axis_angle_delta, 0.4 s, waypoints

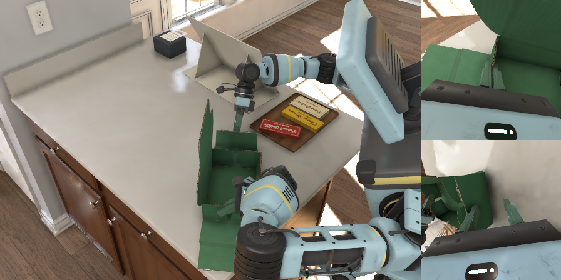R 568 -192 59, -1 56 -83, 26 -80 -54, 55. L 503 159 52, 71 17 -68, 23 -97 0, 2. Base. Camera 283 851 969, 26 -70 -66, -94 -34 0

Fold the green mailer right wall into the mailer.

right position: -1.3 6.4 3.5; rotation: -0.13 -0.99 -0.07 3.7; gripper: 5.5
left position: 0.0 -0.1 -0.8; rotation: -0.19 0.71 -0.68 0.9; gripper: 0.0
base: 0.0 0.0 0.0
